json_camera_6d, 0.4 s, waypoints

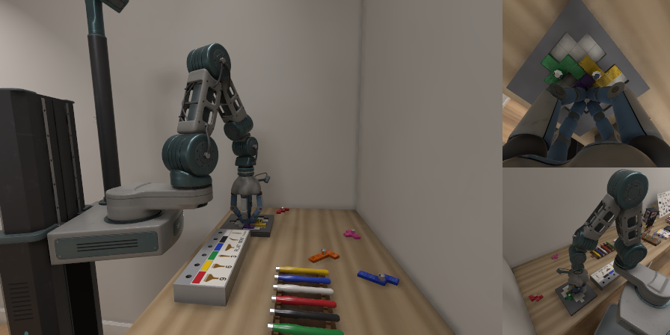R -15 185 892, 2 99 13, -16 13 -98, 8, tips 0 -13 157, 14 0 157, 0 15 157, -13 0 157. Base. Camera 340, -3 -99 -13
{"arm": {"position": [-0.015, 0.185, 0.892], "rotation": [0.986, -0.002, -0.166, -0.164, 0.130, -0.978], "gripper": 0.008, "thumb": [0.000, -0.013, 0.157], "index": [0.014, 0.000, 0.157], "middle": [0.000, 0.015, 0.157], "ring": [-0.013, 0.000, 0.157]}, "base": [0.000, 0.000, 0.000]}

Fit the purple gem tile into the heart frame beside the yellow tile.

{"arm": {"position": [-0.015, 0.184, 0.892], "rotation": [0.986, -0.001, -0.166, -0.164, 0.131, -0.978], "gripper": 0.020, "thumb": [0.000, -0.020, 0.157], "index": [0.021, 0.000, 0.157], "middle": [0.000, 0.021, 0.157], "ring": [-0.020, 0.000, 0.158]}, "base": [0.000, 0.000, 0.000]}
